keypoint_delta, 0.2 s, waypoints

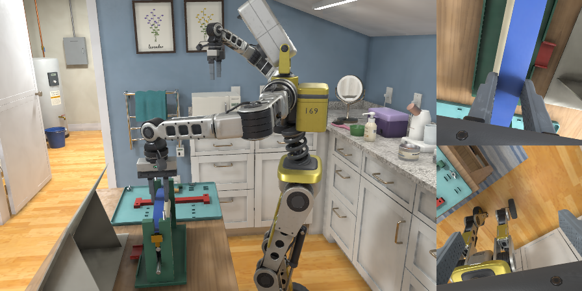R -16 154 1685, 0 100 0, 25 0 97, 110. L -184 441 959, 0 100 0, -100 0 -9, 28. Base. Camera 635, -1 28 96, 100 2 0

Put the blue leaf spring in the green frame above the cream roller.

R500500500 L500504500528500503472500497 B500500500
